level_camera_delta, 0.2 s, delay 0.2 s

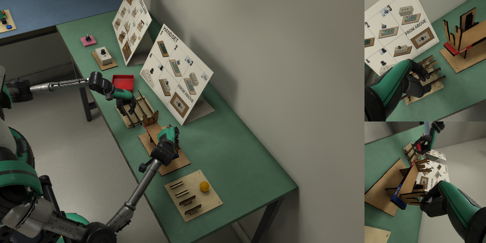R 12 1117 867, 52 77 38, -43 -15 89, 0, tips 15 39 124, 17 53 125, 7 45 63, -10 42 56, -22 42 51. L -207 1197 1102, 8 98 -17, -88 -1 -48, 14, tips 15 -32 125, 23 -61 125, 6 -61 125, -10 -40 66, -22 -39 60. Base. Camera 1266, 3 75 66, 100 -4 0

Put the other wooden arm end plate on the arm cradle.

R501507500500500500500t502511496i501489496m500500500r500500500l501499501 L500500500500500500501t500500500i501500500m500500500r500500500l500500500 B500500500
